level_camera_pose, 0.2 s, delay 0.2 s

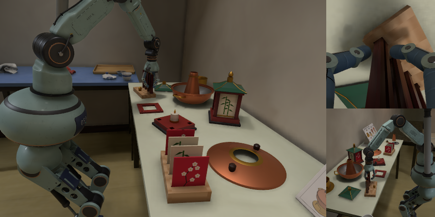R -58 334 1216, 1 100 0, -75 1 66, 30, tips 0 -23 146, 20 11 146, -20 11 147. Base. Camera 411, 2 37 93, 100 -5 0
R486584554501600500425501566030t500500500i500500500m500500500 B500500500

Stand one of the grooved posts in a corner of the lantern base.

R486587554501600500425501566030
